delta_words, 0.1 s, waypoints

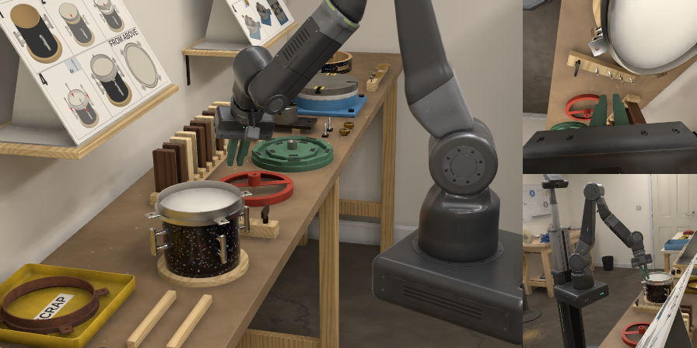R -72 595 1657, -22 90 37, -96 -14 -24, 9. Base. Camera 1618, -1 36 93, 100 3 0

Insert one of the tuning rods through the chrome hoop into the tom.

R right 1 down 1 away 15 tipnear 3 cw 4 tipright 1 open 1 B500499500
